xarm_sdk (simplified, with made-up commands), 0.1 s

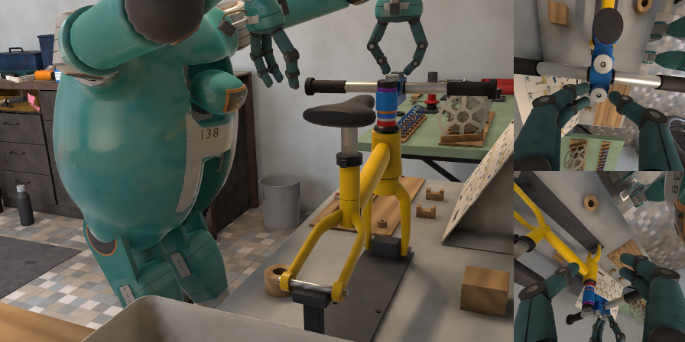R 318 -49 391, 16 22 -96, -81 59 0, 58, tips 0 -38 145, 12 37 147, -12 37 147. L 467 171 384, 0 -1 -100, -99 -11 0, 26, tips 0 22 145, 12 -21 147, -12 -21 146. Base. Camera 743 -920 522, -47 83 -30, 88 47 -6
right.set_servo_cartesian([318.5, -49.4, 391.1, -179.9, 15.6, -125.8])
right.set_gripper_position(392)
right.move_thumb(0.0, -38.0, 145.4)
right.move_index(11.5, 37.4, 146.9)
right.move_middle(-11.5, 37.1, 146.7)
left.set_servo_cartesian([467.1, 171.5, 384.3, 180.0, -0.3, -83.9])
left.set_gripper_position(175)
left.move_thumb(0.0, 22.0, 145.2)
left.move_index(11.5, -21.2, 146.6)
left.move_middle(-11.5, -20.9, 146.3)
base.move(0.0, 0.0, 0.0)

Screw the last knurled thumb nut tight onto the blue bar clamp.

right.set_servo_cartesian([318.6, -49.4, 391.4, -179.8, 15.7, -125.8])
right.set_gripper_position(388)
right.move_thumb(0.0, -37.4, 145.4)
right.move_index(11.5, 37.4, 147.0)
right.move_middle(-11.5, 37.5, 146.8)
left.set_servo_cartesian([467.5, 170.5, 385.3, 179.5, -0.4, -55.9])
left.set_gripper_position(177)
left.move_thumb(0.0, 21.4, 145.4)
left.move_index(11.5, -21.6, 146.7)
left.move_middle(-11.5, -21.0, 146.3)
base.move(0.0, -0.1, 0.0)
